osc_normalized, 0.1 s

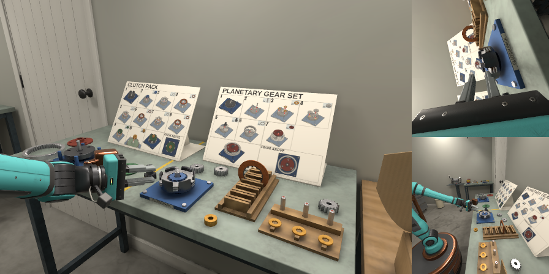R 591 35 80, 84 -51 -17, -15 8 -99, 23. Camera 104 -405 406, 83 45 -32, 47 -88 -1

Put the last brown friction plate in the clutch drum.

[0.021, -0.016, 0.171, 0.005, 0.019, 0.000, 0.58]
